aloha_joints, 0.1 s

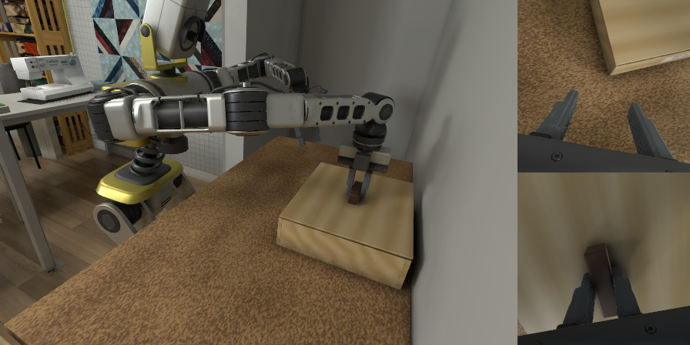R joints 99 1 -103 41 -74 88 -41, 581 -40 900, 1 0 -100, 99 -17 1, 22. L joints 119 66 -111 126 90 -62 25, 427 198 934, 38 -27 -88, -58 -82 0, 61. Torso joints 313. Base. Camera 513 -694 1241, -25 86 -44, 95 30 5
[2.071, 1.148, -1.945, 2.194, 1.578, -1.080, 0.443, 0.55, 1.734, 0.013, -1.801, 0.722, -1.299, 1.544, -0.714, 0.20, 0.313, 0.000, 0.000, 0.000]

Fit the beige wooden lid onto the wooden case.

[2.071, 1.149, -1.945, 2.195, 1.578, -1.080, 0.443, 0.55, 1.731, 0.016, -1.802, 0.730, -1.301, 1.540, -0.710, 0.00, 0.313, 0.000, 0.000, 0.000]
